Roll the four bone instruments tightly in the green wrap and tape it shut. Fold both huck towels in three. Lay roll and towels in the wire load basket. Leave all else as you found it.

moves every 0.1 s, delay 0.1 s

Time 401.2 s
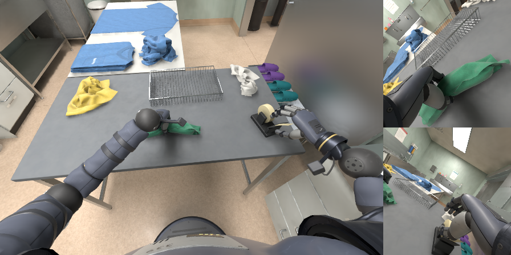C554 R575606336471578555473438574040t515520624i521574625m504574625r487575621l473577609e607605217 L472642357501600502494502400014t516471624i521442625m504442625r487447622l473442609e414612276 E494554

R537492496498502495500
R533493497498502495500
R525494498498501496500
R517496498499501497500
R509498499
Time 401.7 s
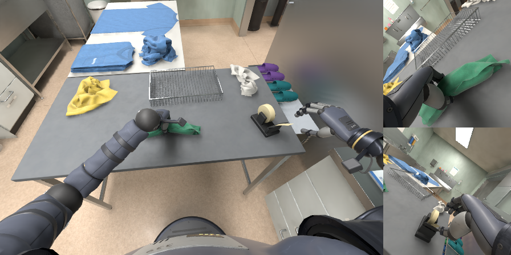C554 R593602334479582553470443577040t515520624i521574625m504574625r487575621l473577609e614597214 L472642357501600502494502400014t516471624i521442625m504442625r487447622l473442609e414613276 E494554

hold
R500500500
hold
R499501500t500506500i500496500m500495500r500495500l500496500
R499505502501500501500
R498509505502500501500m500495500
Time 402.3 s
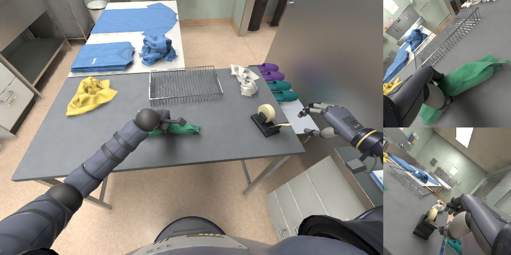C554 R594602334480582554471443576035t515522624i521573625m504572625r487572621l473575609e614597214 L472642357501600502494502400014t516471624i521442625m504442625r487447622l473442609e414613276 E494554

R497513507503500501500t500503500i500496500m500496500r500496500l500496500
R497516508504500501500
R497518509505500502500i500497500
R497517509504500502500t500505499i500499500m500499500
R496515509t500501500i500499500
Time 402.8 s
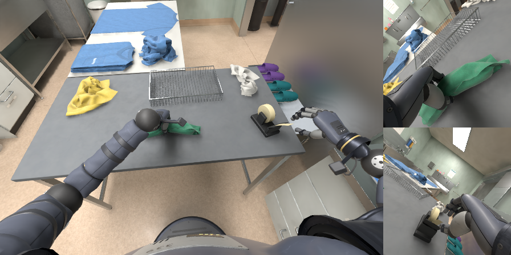C554 R592611339477577559472436572025t515527624i521567625m504567625r487567621l473570609e609604216 L472642357501600502494502400014t516471624i521442625m504442625r487447622l473442609e414612276 E494554

R496512509t500504499i500499500m500499500
R497509507t500498500m500501500
R498506505m500501500
hold
R500501500
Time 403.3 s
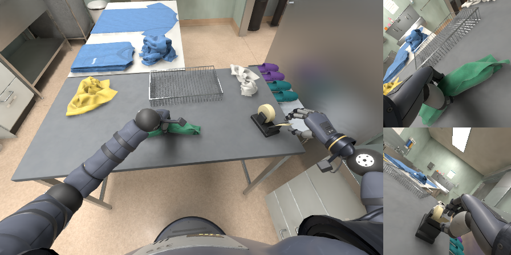C554 R590616342477577560472436572025t515527624i521566625m504567625r487567621l473570609e608606219 L472642357501600502494502400014t516471624i521442625m504442625r487447622l473442609e414613276 E494554

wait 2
Rt500503500i500497500m500495500r500496500l500495500
hold
Rt500503500i500497500m500495500r500495500l500495500
Rt500503501i500497501m500495500r500495500l500494500
Ri500497500m500495500r500495500l500494500
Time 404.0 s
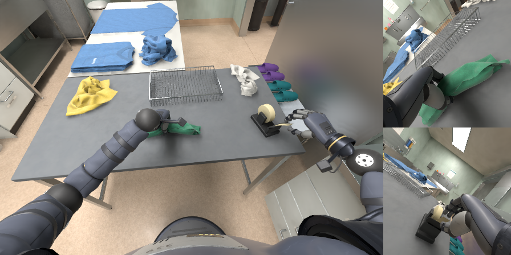C554 R590616342477577560472436572018t515530624i521563625m504562625r487562621l472565610e608606219 L472642357501600502494502400014t516471624i521442625m504442625r487447622l473442609e414613276 E494554

Rt500504500i500496500m500495500r500495500l500494500
Rt500506500i500494500m500495500r500495500l500494500
Rt500506500m500495500r500495500l500494500
Rt500505500i500495500m500495500r500495500
Rt500505500i500494500m500496500r500496500
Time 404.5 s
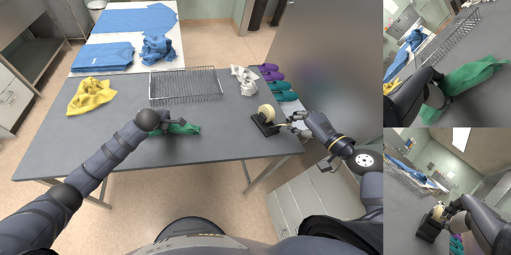C554 R590616342477577560472436572004t515537625i521557626m504554626r487555622l472555610e608606219 L472642357501600502494502400014t516471624i521442625m504442625r487447622l473442609e414613276 E494554

Rt500506500i500494500m500495500r500495500l500497500
Rt500505500i500494499m500495500r500495500l500495500
Rt500506499i500494498
Rt500507499m500497499r500497500
Rt500510496i499493497m500497498
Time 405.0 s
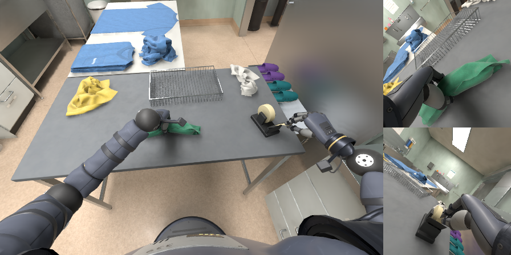C554 R590616342477577560472436572000t515540626i522552626m504549626r487548622l472549610e608606219 L472642357501600502494502400014t516471624i521442625m504442625r487447622l473442609e414613276 E494554

Rt501517493i498489496m500495497
R500499501t502523490i498486495m501493496
R499499502499500499500
R499498502497500499500
R499497503497500499500
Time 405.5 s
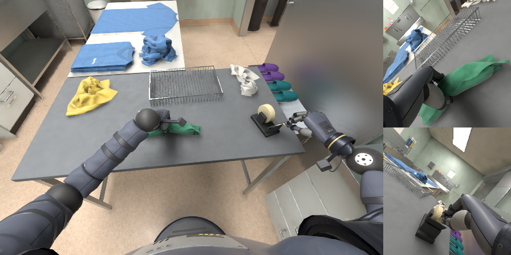C554 R590615343477578558472438573000t515541625i521551626m504549626r487547622l472549610e609605220 L472642357501600502494502400014t516471624i521442625m504442625r487447622l473442609e414613276 E494554

R500498503497500499500
R500498503497500498500
R499497502497500498500
R499497502497500499500
R499497503497500499500
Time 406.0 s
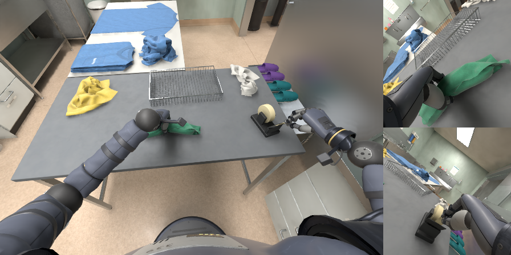C554 R590615344479582553470443577000t515541625i521551626m505549626r487547622l472549610e613603223 L472642357501600502494502400014t516471624i521442625m504442625r487447622l473442609e414612275 E494554

R499497503497500499500
R498497502497500499500
R499497502497500498500
R499496502497500498500
R499496503497500499500
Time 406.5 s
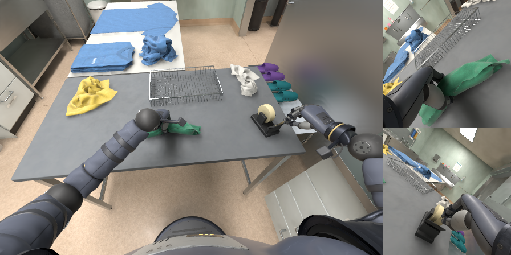C554 R589614346482586548469449580000t515541625i521551626m505549626r487547622l472549610e616601227 L472642357501600502494502400014t516471624i521442625m504442625r487447622l473442609e414612275 E494554

R499496503497500499500
R499497502496500499500
R499496502497500499500
R499496502497500499500
R499495502497500498500
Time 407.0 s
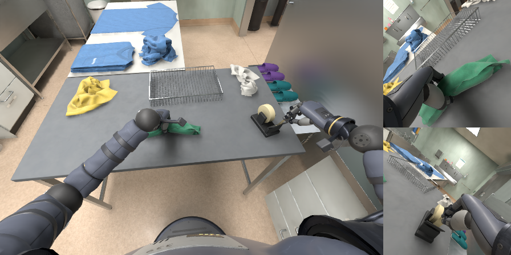C554 R589612347483589543468454583000t515541625i521551626m505549626r487547622l472549610e618599231 L472642357500600502494502400014t516471624i521442625m504442625r487447622l473442609e414612275 E494554

R498496502497500498500
R498496502497500499500
R499496502497500499500
R499496502497500499500
R499497502497500499500
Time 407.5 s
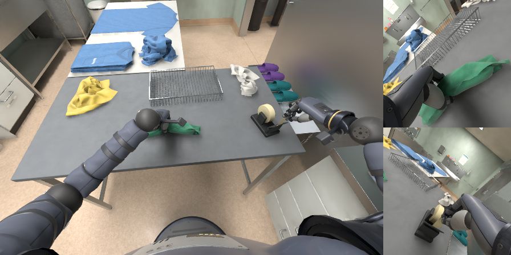C554 R588611348485592537467460586000t515541625i521551626m505549626r487547622l472549610e621597235 L472642357500600502494502400014t516471624i521442625m504442625r487447622l473442609e414612275 E494554

R499496502497500498500
R499496502497500498500
R499496502497500499500
R499495502497500499500
R499494502497500499500
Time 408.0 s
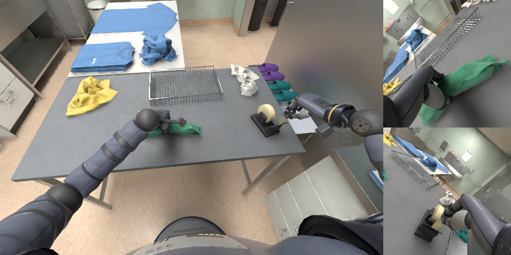C554 R588609349488594532466466588000t515541625i521551626m505549626r487547622l472549610e624594240 L472642357500600502494502400014t516471624i521442625m504442625r487447622l473442609e414613275 E494554

R498493502497500499500
R498492502496500499500
R499493502497500498500
R500493503497500499500
R499494502497500499500
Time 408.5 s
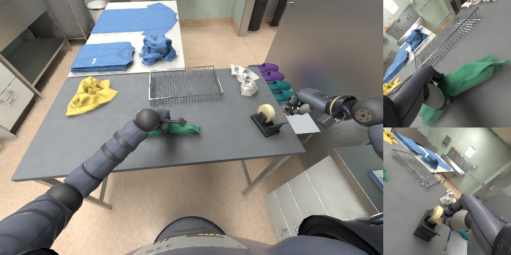C554 R588605351490596526465472590000t515541625i521551626m505549626r487547622l472549610e627589245 L472642357501600502494502400014t516471624i521442625m504442625r487447622l473442609e414613276 E494554

R499495501
R499496501499500499500
hold
hold
hold
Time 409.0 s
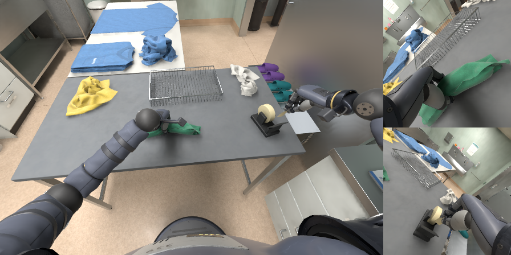C554 R587604351491597524465475590000t515541625i521551626m505549626r487547622l472549610e628587247 L472642357501600502494502400014t516471624i521442625m504442625r487447622l473442609e414612276 E494554

Re505491498
Re511479497
Re514470497
R500499500e512470499
Re510472499
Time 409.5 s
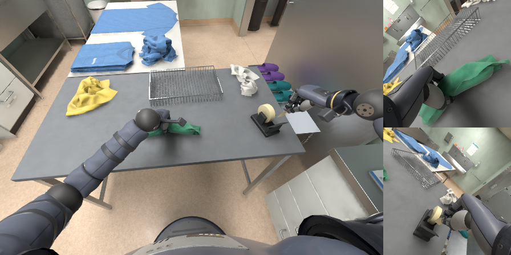C554 R587604351491597524465475590000t515541625i521551626m505549626r487547622l472549610e632579246 L472642357501600502494502400014t516471624i521442625m504442625r487447622l473442609e414613276 E494554

Re509473500
Re507475501
Re506478500
Re504481502
R493498498502501501500e502489500
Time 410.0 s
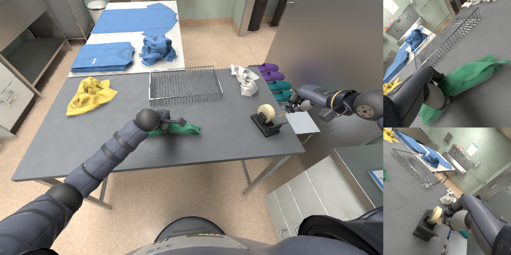C554 R587604351491597524465475590000t515541625i521551626m505549626r487547622l472549610e637563247 L472642357501600502494502400014t516471624i521442625m504442625r487447622l473442609e414613276 E494554

R484494496505502502500
R473491493508503503500
R464490491511504504500
R459492491512503505500
R457496493511502505500
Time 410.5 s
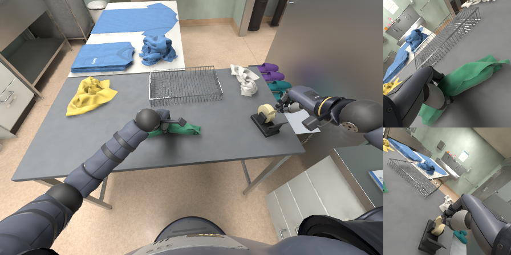C554 R574600348488592537471461587000t515541625i521551626m505549626r487547622l472549610e636566245 L472642357500600502494502400014t516471624i521442625m504442625r487447622l473442609e414613276 E494554

R457501495510501506500
R458505495510501506500
R457507495510501506500
R456507495510500506500
R456507495509500506500
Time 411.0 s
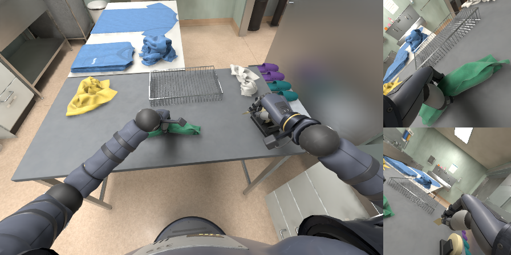C554 R550602346479581554478442579000t515541625i521551626m505549626r487547622l472549610e627589248 L472642357500600502494502400014t516471624i521442625m504442625r487447622l473442609e414613276 E494554

R456508495509501506500
R456507495510501506500
R457507495510500506500
R457509496509500505500
R457511497508501505500e443527481
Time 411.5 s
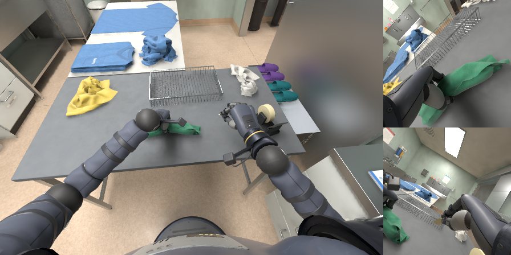C554 R524605344471567569487426566000t515541625i521551626m505549626r487547622l472549610e593621240 L472642357500600502494502400014t516471624i521442625m504442625r487447622l473442609e414613276 E494554

R458512498508501504500e443521481
R458513500507501502500e449515486
R458514501506502502500e457510493
R458514501507502502500e462506496
R461514501507501501500e466504497
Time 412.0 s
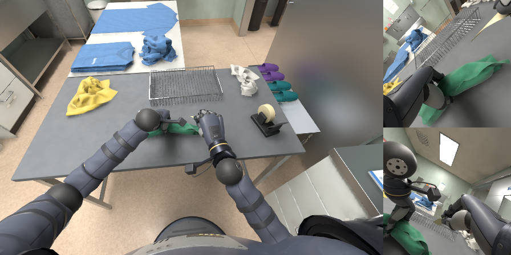C554 R501612344470556578493418556000t515541625i521551626m505548626r487547622l472549610e567628234 L472642357500600502494502400014t516471624i521442625m504442625r487447622l473442609e414612276 E494554

R464512501506501501500e471503501
R471509501504501501500e482502506
R479507500503500501500e494501511
R488504500502500501500e500501509
hold
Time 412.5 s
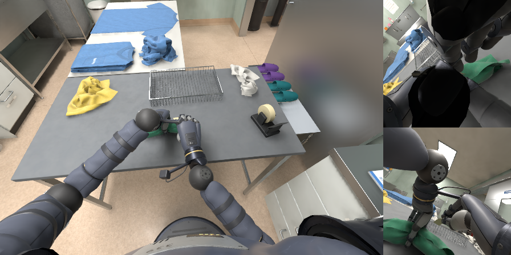C554 R487617345470549582495414550000t515541625i521551626m505548626r487547622l472549610e558629237 L472642357501600502494502400014t516471624i521442625m504442625r487447622l473442609e414613275 E494554

R500500500
hold
hold
hold
R500501500501501500500
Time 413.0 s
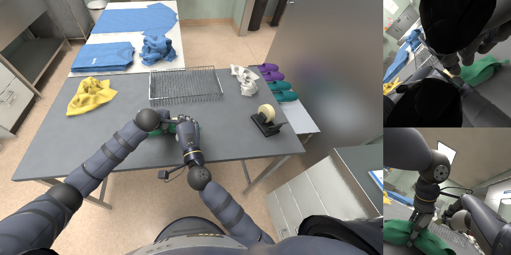C554 R487617345470549582495414550000t515541625i521551626m505548626r487547622l472549610e558630237 L472642357501600502494502400014t516471624i521442625m504442625r487447622l473442609e414613276 E494554

R499502500501502500500e502500505
R498504501500503500500e502501507
R498505502501504500500e500501507
R498505501501504500500e498500506
R498505501501504500500e498500505
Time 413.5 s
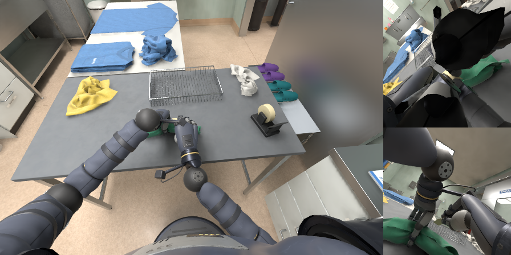C554 R486619345475548584498413549000t515541625i521551626m505548626r487547622l472549610e558630240 L472642357501600502494502400014t516471624i521442625m504442625r487447622l473442609e414612275 E494554

R498505501501504500500e498500506
R498505501501504500500e498501506
R498505501501504500500e498501507
R498506501501504500500e498500506
R498506501e498500504
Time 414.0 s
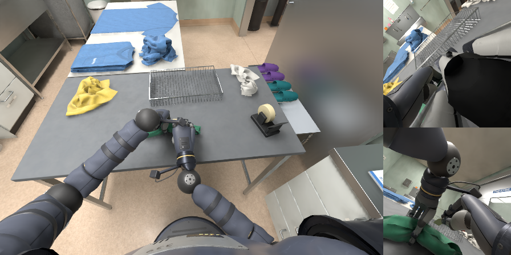C554 R485622346482546587502412547000t515541625i521551626m505548626r487547622l472549610e557630243 L472642357501600502494502400014t516471624i521442625m504442625r487447622l473442609e414612276 E494554

R499505501500502500500e498500503
R499505500e499500502
R499505500e499500501
R500506500
R500506500
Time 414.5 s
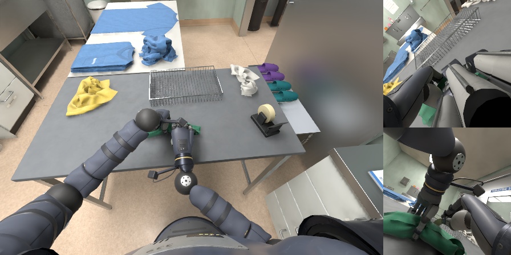C554 R485625346483546587503412547000t515541625i521551626m505548626r487547622l472549610e557630244 L472642357501600502494502400014t516471624i521442625m504442625r487447622l473442609e414613276 E494554

R500506500
R501506500500501500500
R501505500
R500505500
R499504500
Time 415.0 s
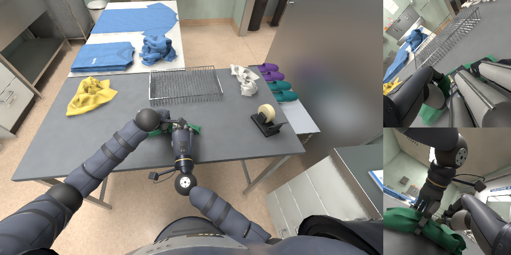C554 R485627346484546587503412547000t515541625i521551626m505548626r487547622l472549610e557630244 L472642357501600502494502400014t516471624i521442625m504442625r487447622l473442609e414613276 E494554

R500502500
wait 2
R500500500
R500501500
R500502500
R500504499
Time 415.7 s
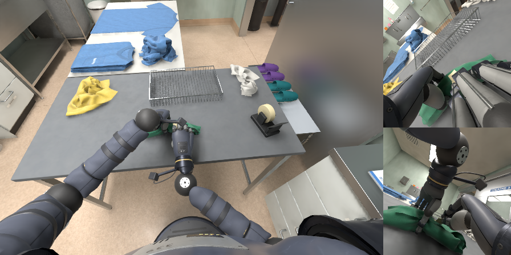C554 R485629346484546587503412547000t515541625i521551626m505548626r487547622l472549610e557630245 L472642357501600502494502400014t516471624i521442625m504442625r487447622l473442609e414613276 E494554

R500505498
R500505498
R500504498
R499504498
R499504497
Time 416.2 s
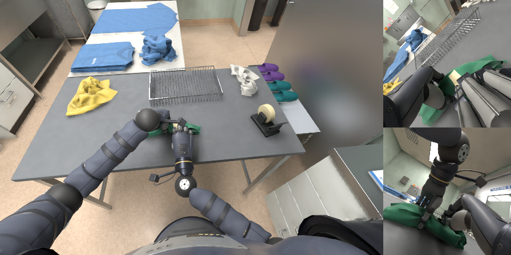C554 R485631346484546587503412547000t515541625i521551626m505548626r487547622l472549610e558630245 L472642357501600502494502400014t516471624i521442625m504442625r487447622l473442609e414613276 E494554

R500504497
R500503497
R500502498
R500502498
hold
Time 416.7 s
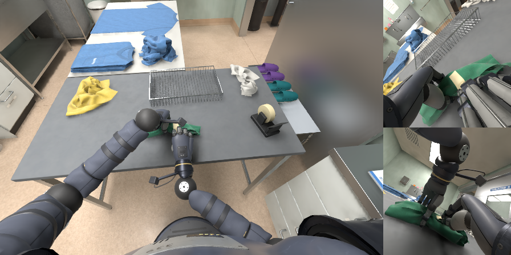C554 R484633344484546587503412547000t515541625i521551626m505548626r487547622l472549610e558630244 L472642357500600502494502400014t516471624i521442625m504442625r487447622l473441609e414612276 E494554

hold
hold
hold
R500500498
R500500497
R500500496
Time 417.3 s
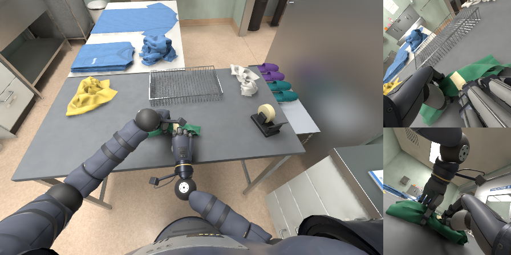C554 R484633344484546587503412547000t515541625i521551626m505548626r487547622l472549610e558630244 L472642357501600502494502400014t516471624i521442625m504442625r487447622l473442609e414612276 E494554

R500500496
R500500496
R500500496
hold
hold
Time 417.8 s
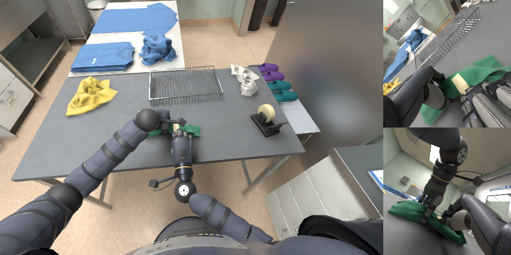C554 R484633342484546587503412547000t515541625i521551626m505548626r487547622l472549610e559630243 L472642357501600502494502400014t516471624i521442625m504442625r487447622l473442609e414613276 E494554

hold
hold
R500500499
R500500498
R499501497
R499501496
